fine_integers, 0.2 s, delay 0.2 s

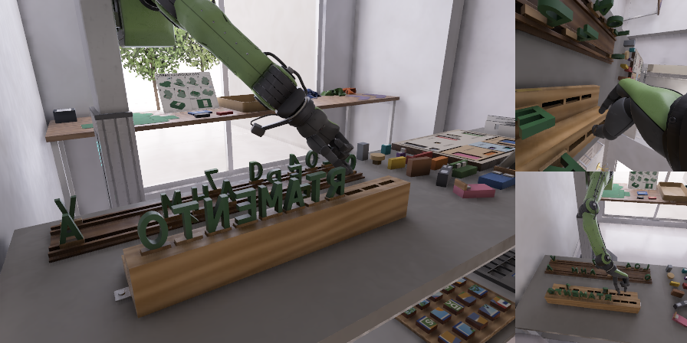R 245 -773 106, 23 -71 -66, 81 51 -27, 15, tips 14 26 124, 15 68 126, 7 44 74, -10 40 66. Base. Camera -223 -1233 321, 46 83 -32, 87 -50 -3
24499,-77251,10616,10501,22033,-7997,1495,1448,2598,12432,1496,6819,12585,670,4366,7445,-1000,4009,6605,0,0,0

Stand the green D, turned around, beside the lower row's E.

23366,-72676,10240,7320,23653,-6059,1546,1459,2586,12431,1487,6823,12582,664,4365,7409,-998,4009,6615,-12,0,-1
